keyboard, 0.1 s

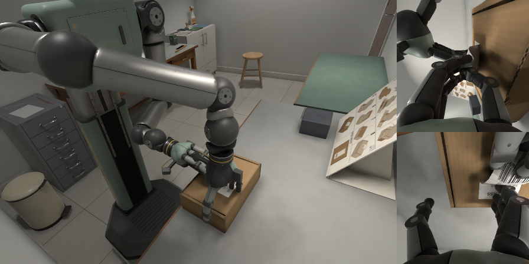R 18 510 382, -4 100 -6, 58 8 81, 118, tips 0 -69 145, 23 68 146, 0 67 147, -23 68 146. L 1 484 476, 82 16 -55, -3 97 23, 0, tips 0 5 144, 23 7 142, 0 -8 146, -23 1 146. Base. Camera 1388, -5 58 81, 100 9 0

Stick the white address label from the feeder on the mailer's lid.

R> a1 x1
